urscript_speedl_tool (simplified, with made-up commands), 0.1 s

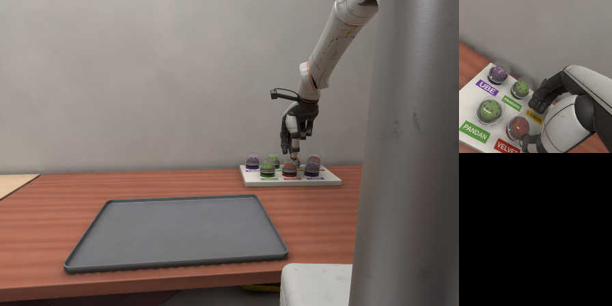R 214 236 1059, 0 100 3, -5 -3 100, 53, tips 21 29 177, 34 103 178, 9 104 178, -14 57 94, -30 55 85. Base. Camera 1143, 0 22 97, 100 0 0

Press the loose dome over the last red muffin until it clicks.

speedl(in_tool([0.000, 0.000, 0.000, 0.00, 0.00, 0.00]), a=5)
rq_move(190)
set_thumb([0.000, 0.050, 0.000])
set_index([0.000, -0.060, 0.000])
set_middle([0.000, -0.060, 0.000])
set_ring([0.000, 0.000, 0.000])
set_little([0.000, 0.000, 0.000])
set_base([0.000, 0.000, 0.00])
